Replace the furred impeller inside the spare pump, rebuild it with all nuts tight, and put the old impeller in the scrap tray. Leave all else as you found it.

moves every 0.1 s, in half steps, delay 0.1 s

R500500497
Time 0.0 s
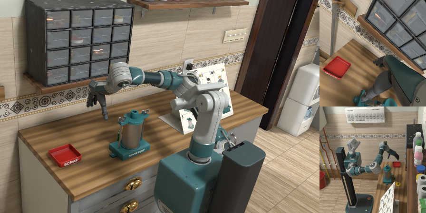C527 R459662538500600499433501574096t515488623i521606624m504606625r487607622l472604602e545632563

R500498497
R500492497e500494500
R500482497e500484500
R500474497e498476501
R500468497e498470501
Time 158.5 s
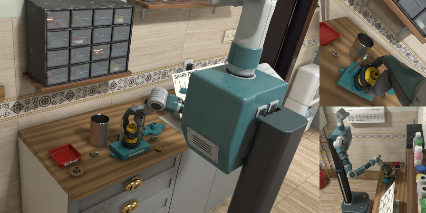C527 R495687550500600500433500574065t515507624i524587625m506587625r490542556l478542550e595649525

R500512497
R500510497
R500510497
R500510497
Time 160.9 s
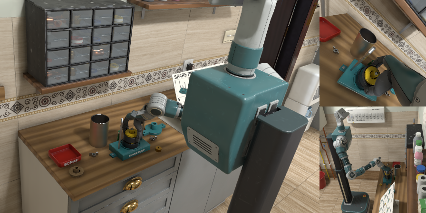C527 R496693550499600500433500574065t515507624i524587625m506587625r490542556l478542550e596650524

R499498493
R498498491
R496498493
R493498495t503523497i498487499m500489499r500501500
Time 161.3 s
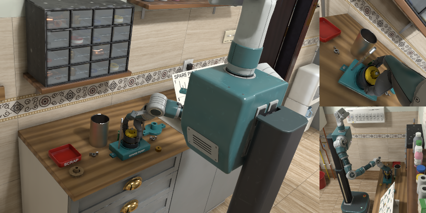C527 R496693550500600500433500574065t515508625i524587626m506588625r490542556l478542550e596650523

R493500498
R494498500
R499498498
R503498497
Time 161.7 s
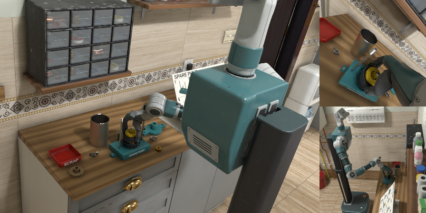C527 R495693550500600500433500574065t515507624i523586625m506587625r490543556l478542550e595650523

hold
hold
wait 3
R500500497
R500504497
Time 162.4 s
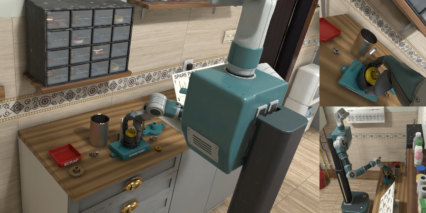C527 R495693550500600500433500574065t516507624i523587625m506587625r490543556l478542550e595650523

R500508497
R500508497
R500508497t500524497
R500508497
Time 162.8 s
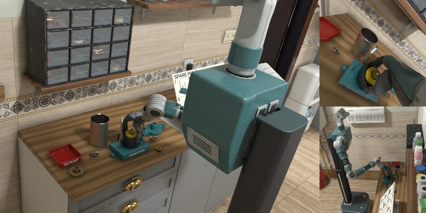C527 R495694550500600500433500574065t516507624i523587625m506587625r490543556l478542550e595650523

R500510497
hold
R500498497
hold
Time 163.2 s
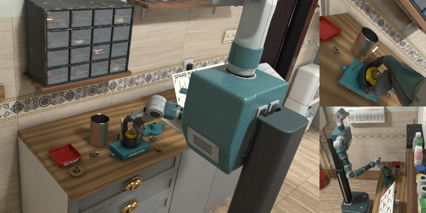C527 R495695550499600500433500574065t515507624i523587625m506587625r490543556l478542550e595650523

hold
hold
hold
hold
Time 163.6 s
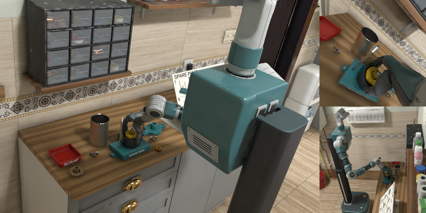C527 R495695550499600500433500574065t515507624i523587625m506587625r490543556l478542550e595650523

Rt501518499i499491500m501492500
Rt500506500i500497500m500497500
Rt500499500i500501500m500501500
Rt500499500i500501500
Rt500499500i500502500m500502500
Rt500498500i500502500m500502500
Rt500494500i500505500m500506500r500499501l500499501
Rt500491500i500508500m500508500r500497503l501497503
Rt500494500i500506500m500505500r500498506l500499504
